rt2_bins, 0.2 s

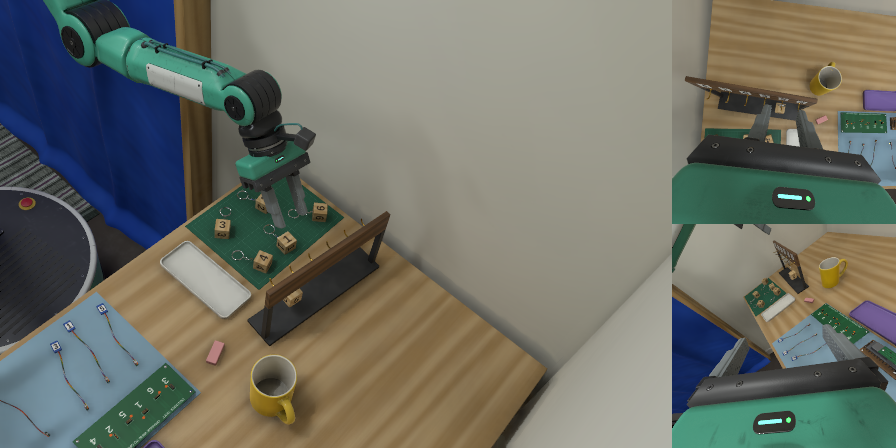R 617 -289 1060, 37 81 -45, 82 -51 -24, 110. L 860 147 1074, 54 -14 -83, -25 -97 0, 38. Camera 1202 -455 1963, -24 56 -79, 83 55 14

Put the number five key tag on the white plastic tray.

0 127 128 114 128 128 128 0 128 128 114 128 128 128 167
